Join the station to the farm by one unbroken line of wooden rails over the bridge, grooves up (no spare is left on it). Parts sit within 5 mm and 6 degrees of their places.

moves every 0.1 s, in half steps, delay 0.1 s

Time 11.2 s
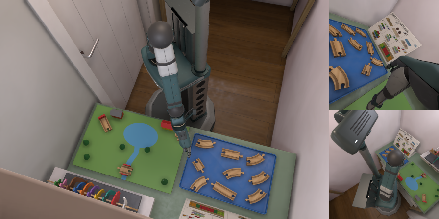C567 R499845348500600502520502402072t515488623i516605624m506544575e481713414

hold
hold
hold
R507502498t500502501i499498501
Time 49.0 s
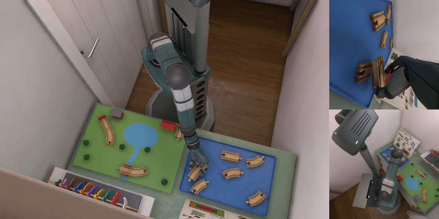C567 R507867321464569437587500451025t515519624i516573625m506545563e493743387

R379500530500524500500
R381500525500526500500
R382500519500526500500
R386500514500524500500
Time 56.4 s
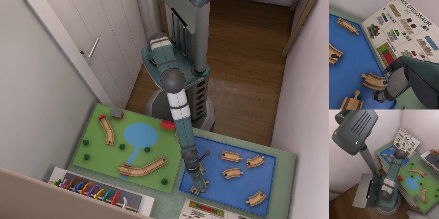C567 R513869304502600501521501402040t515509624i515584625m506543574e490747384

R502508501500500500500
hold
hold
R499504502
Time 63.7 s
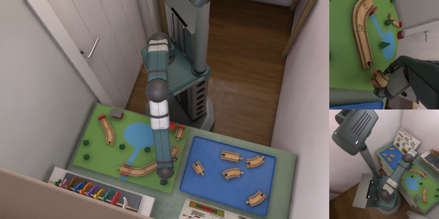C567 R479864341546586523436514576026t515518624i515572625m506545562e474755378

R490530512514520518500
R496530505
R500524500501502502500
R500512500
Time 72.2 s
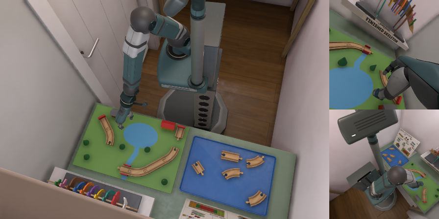C567 R426846380501600501433502426032t516515624i515579625m506543574e468714433

B454500501
B466500501
B481500501
B494500502
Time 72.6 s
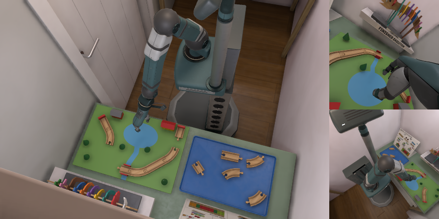C567 R444846375501600501433501426032t516515624i515579625m506543574e487714428

B501500505
B502500512
B501500520
B501500528
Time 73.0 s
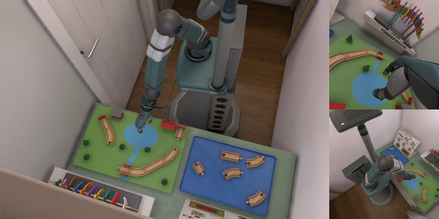C567 R448846374501600501434502425032t516515624i515579625m506543574e489714427

R502500501 B502500535
R500500500500498500500 B502500542
B503500548
R502500499 B503500554
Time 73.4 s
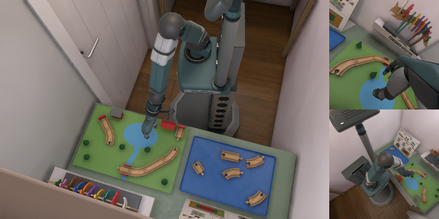C567 R457846365501600501443502418032t516515624i515579625m506543574e492714423

B503500559
B503500564
B504500569
B504500574
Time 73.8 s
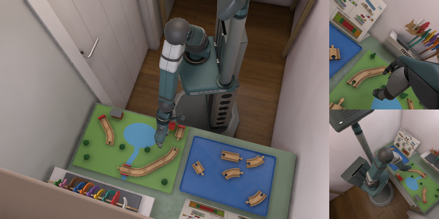C567 R473846353501600501459502409032t516515624i515579625m506543574e498714416

B504500577
B504500579
R502498501 B504500582
B504500584
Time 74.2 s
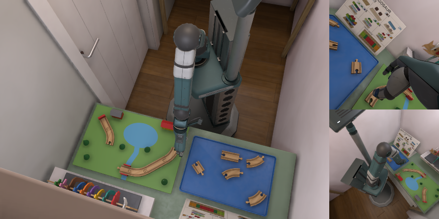C567 R497846342500600502480502402032t516515624i515579625m506543574e506714409

B505500585
B505500585
B505500585
B504500584
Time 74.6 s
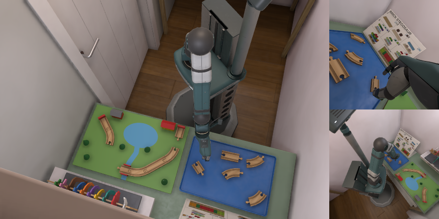C567 R525846337500600502506502400032t516515624i515579625m506543574e518714404

B504500582
B504500580
B504500577
B504500574
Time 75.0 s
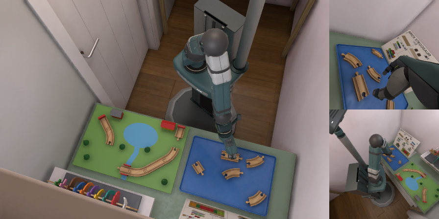C567 R554846339499600502530502405032t516515624i515579625m506543574e530714402

B504500570
B504500565
B504500560
B503500555
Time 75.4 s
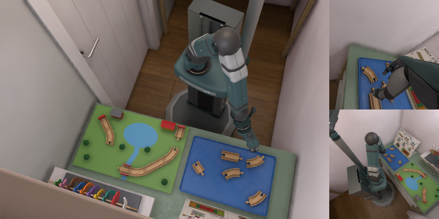C567 R577846346499600501550502413032t516515624i515579625m506543574e540714403

R498500499 B502500549
B502500542
B502500536
B502500529
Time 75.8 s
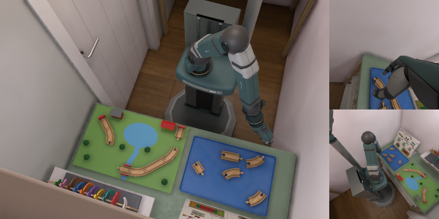C567 R592846354499600501562502422032t516515624i515579625m506543574e547714405

B502500522
R500500500 B501500515
R498500499 B500500508
hold
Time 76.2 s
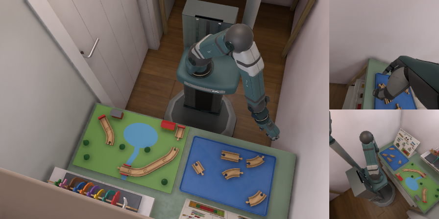C567 R598846358499600501567502426032t516515624i515579625m506543574e550714406

hold
hold
R499502496500500500500 B500500500
R496502486500502500500
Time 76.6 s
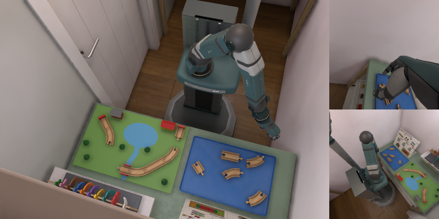C567 R599846359499600501568502426032t516515624i515579625m506543574e550714406

R491508464499506502500
R486514440498508501500
R481518412497510503500
R475522389497512503500
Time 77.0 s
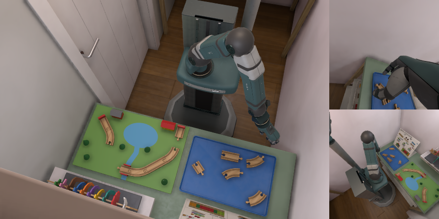C567 R597847351498600500565502424032t516515624i515579625m506543574e551716402

R471526375495512503500
R470526371495512505500
R470526371495510505500
R468526370495510505500
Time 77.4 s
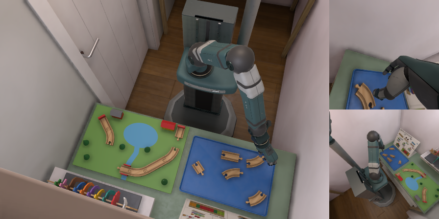C567 R592853326495600498558502419032t516515624i515579625m506543574e551725388

R467526372495508505500
R470528377495506505500
R474534395497504503500
R478540415497504503500
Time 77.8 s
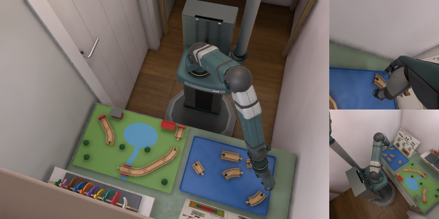C567 R587859299491600496553502415032t516515624i515579625m506543574e549738375

R487544444
R492544469
R496534486
R497524497498500499500
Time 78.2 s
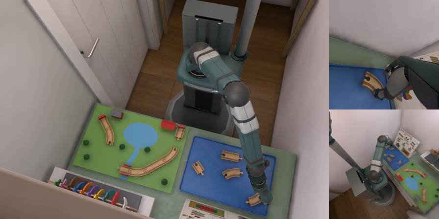C567 R584867287489599496551502414032t516515624i515579625m506543574e549750367

R500512500
hold
hold
hold
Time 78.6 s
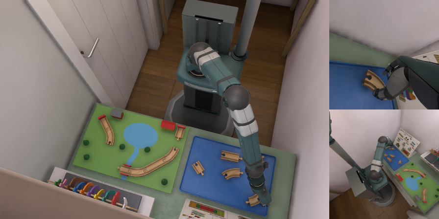C567 R584871285489599495551501414032t516515624i515579625m506543574e549753366

R499504502
R498508501
R498514499
R500518500
R500520500
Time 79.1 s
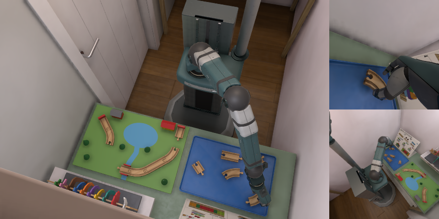C567 R583873286489599495551501414032t516515624i515579625m506543574e549754365

R500520500
R500516500
R500510500
hold
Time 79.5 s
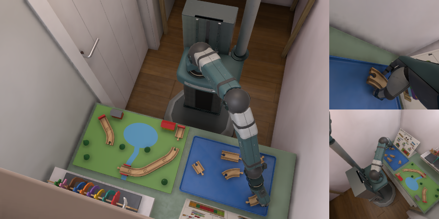C567 R583877286489599495551501414032t516515624i515579625m506543574e550757364

hold
Ri500501500
hold
Rt500505500i500495500
Ri500495500
hold
Rt500504500i500495500
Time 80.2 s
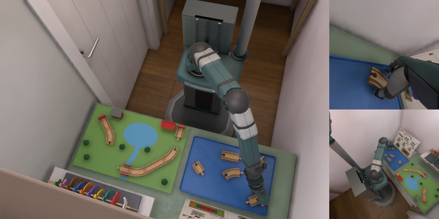C567 R583877286489599495551501414027t516518624i515576625m506543574e550758364

Rt499499500i499500500
Rt500504499i501495499
Rt500509498i501491498m500500497
Rt501514498i502488498
Rm500500497
Rt501513498i501488498m500500497
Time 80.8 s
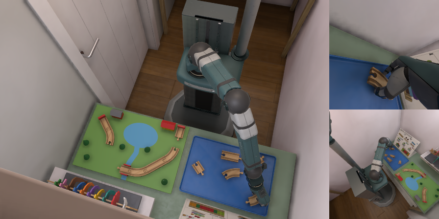C567 R583878286489599495551501414024t516520624i515573625m506543572e550758364

Ri501487498m500500497
Rm500500497
Rm500500497
R500498500
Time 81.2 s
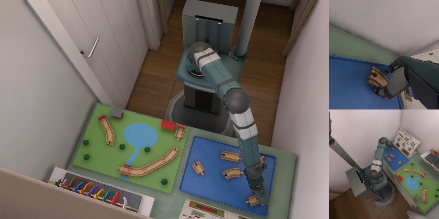C567 R583877286489599495551501414023t516521624i515573625m506543569e550758364

R500490500m500500497
R498478501
R488462507500502500500
R473452513500504500500m500501498
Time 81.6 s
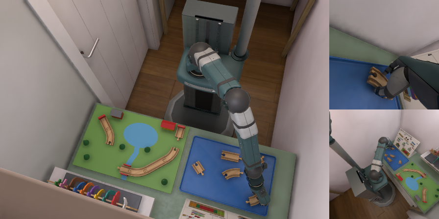C567 R583876286489599495551501414023t516521624i515573625m507543565e549756365

R447450525500506500500
R419454535500510500500
R395468547500516500500
R379484553500520500500
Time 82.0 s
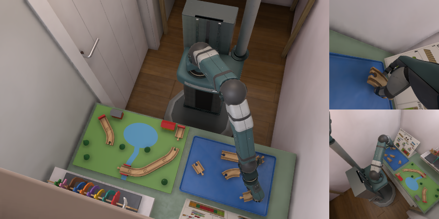C567 R573865291489599495547500412023t516521624i515573625m507544563e544743369

R373494553502522501500
R369500550502522501500
R366502549501524502500
R364502547501526502500
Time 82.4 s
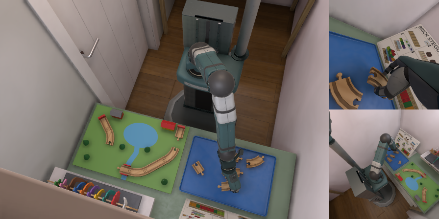C567 R547863302489599496532500405023t516521624i515573625m507544563e532734373

R365500545500528500500
R363500543500528500500
R362500540501530502500
R361500538501530502500
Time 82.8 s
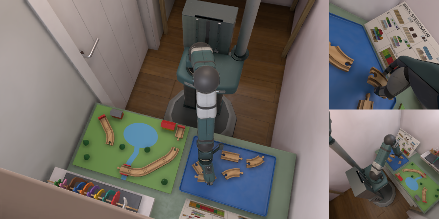C567 R522863311489599498515500401023t516521624i515573625m507544563e518730375

R361500536499532502500
R359500535499532502500
R358500533502532501500
R358500531502532501500
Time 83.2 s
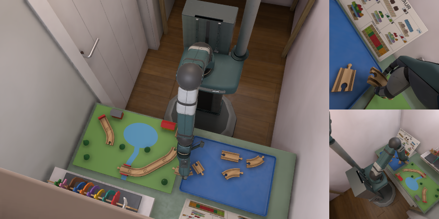C567 R491863319488599501490500401023t516521624i515573625m507544563e504728379

R357502528499530502500
R355502528499530502500
R356500526499530502500
R356500524499528502500
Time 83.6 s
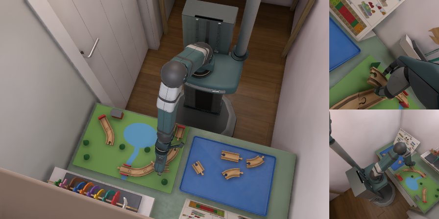C567 R462863325489599504468501405023t516521624i515573625m507544563e490730383

R357500522501526502500
R355500519501524502500
R356500518499522502500
R361500515499522502500
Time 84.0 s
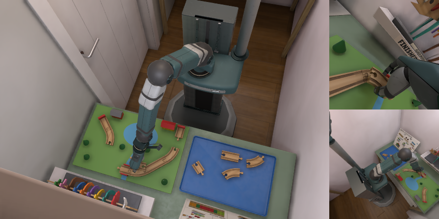C567 R432863329490599507450501413023t516521624i515573625m507544563e477734387

R374506512500518500500
R395512510500514500500
R427522507499508502500
R458530503499504502500
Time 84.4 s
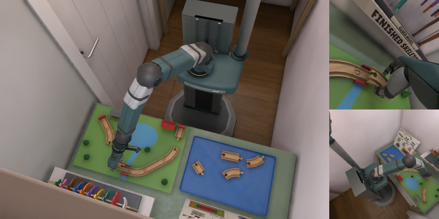C567 R407865331491599508439501421023t516521624i515573625m507544563e466743389

R479530502499502502500
R491524502
R499514502
hold
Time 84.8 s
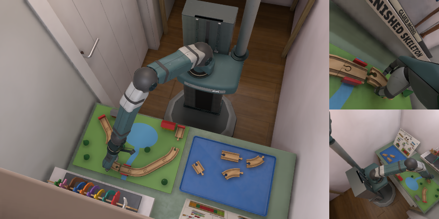C567 R401871332491599509437501422023t516521624i515573625m507544563e462749388

hold
R500502500
R500504500
R501506498499498502500
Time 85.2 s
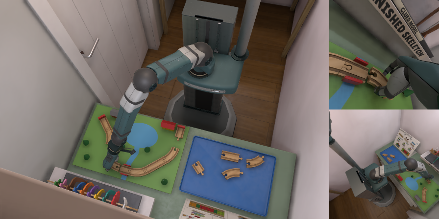C567 R401871332490599508437500422023t516521624i515573625m507544563e462749388

R501506498
R502506501
R499508502
R500510500
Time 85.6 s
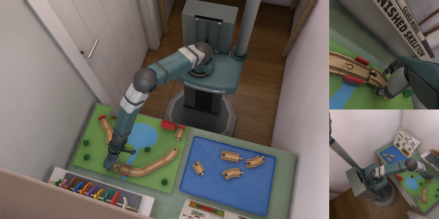C567 R401873332489599508438500422023t516521624i515573625m507544563e462750388

R500510500
R500510500
R500510500
R502508501
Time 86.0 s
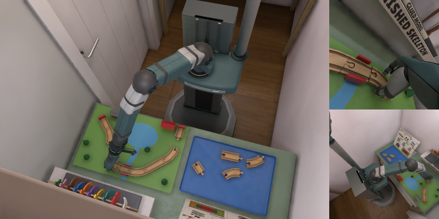C567 R401875332489599508438500422023t516521624i515573625m507544563e461752388

R502506501
hold
hold
Rt500506499i500493499
Rt500499500i500499500
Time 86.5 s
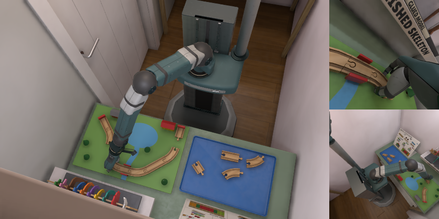C567 R401876332489599508438500422023t516521624i515573625m507544563e461753387

Rt500498500i500502500
Rt500496500i500504500
Rt500496500i500504500
hold
Ri500503500
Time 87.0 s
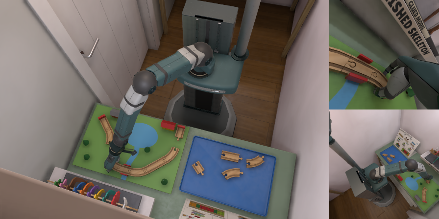C567 R401876332489599508438500422029t515517624i515577625m507544563e461753387

Rt501497500i501503500
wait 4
R501490498t500497500i500502500m500499505
R502478499502498501500t499497500m500500506
R509464498504494499500t499499500i499500500m500501507
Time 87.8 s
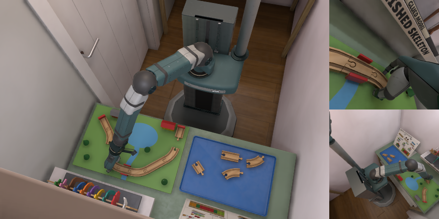C567 R401875332489599508438500422033t516514624i516580625m507544564e461752387

R520456495508488500500t499501500m500500506
R548456493518472501500m500499505
R576460488529456502500
R606474484537438502500
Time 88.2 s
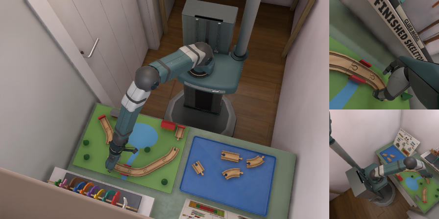C567 R406867331487598514447505416034t515514624i515580625m507544572e466745388

R628490482543424502500m500500501
R638500481546414500500
R642502482544408500500
R646502485542404499500
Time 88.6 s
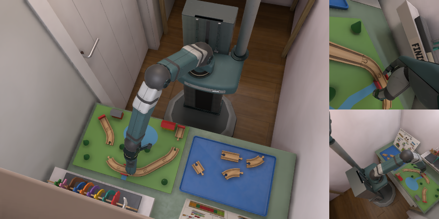C567 R431863329472591532496532405033t515514624i515580625m506543574e477738384

R646502485538402498500
R645504487536400498500
R644502489535400495500
R643502493535398493500
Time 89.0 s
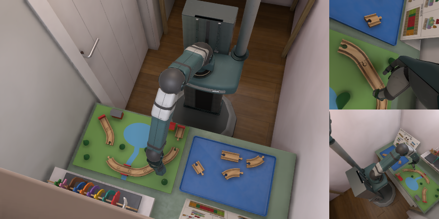C567 R460863326449582527556555438033t515514624i515580625m506543574e491735377

R641500492534398491500
R637500493532398490500
R633500492532398488500
R631500493533398485500
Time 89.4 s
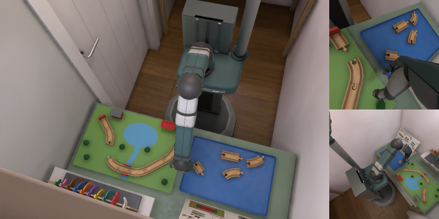C567 R490863324441581504581559507033t515514624i515580625m506543574e508736371

R629500493534398483500
R626500490533402480500
R624498487533406478500
R620498486536408477500
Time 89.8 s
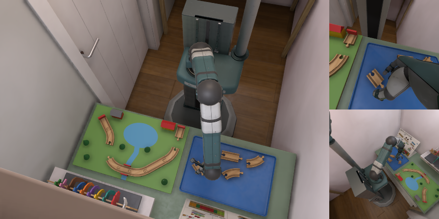C567 R519863322456589485554540574033t515514624i515580625m506543574e525742366

R616500485536414475500
R604506486534426476500
R587514487529440479500
R557524489521460485500
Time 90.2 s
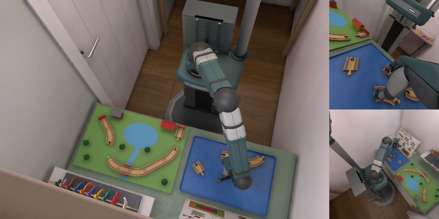C567 R546864319481598490501511599033t515514624i515580625m506543574e541754363

R531532494511478491500
R511530497
R502522499501498498500
R498512499
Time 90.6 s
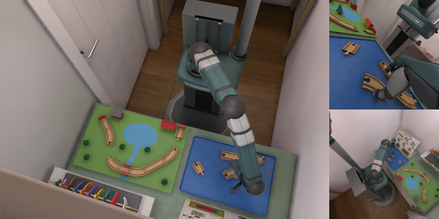C567 R555869318490599497481501598033t515514624i515580625m506543574e546765360

hold
hold
hold
R500504500
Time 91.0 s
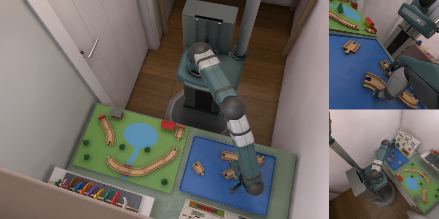C567 R555871318490599497481501598033t515514624i515580625m506543574e546767360

R500508500
R500514500
R499518502
R499520502
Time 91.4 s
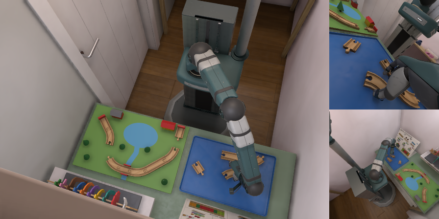C567 R555873318490599497481501598033t515514624i515580625m506543574e546768360

R500520500
R500516500
R500512500
hold
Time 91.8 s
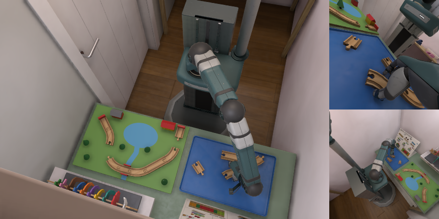C567 R555877318490599497481501598033t515514624i515580625m506543574e547771359

hold
hold
Rt500505500i500495500
hold
Ri500495500
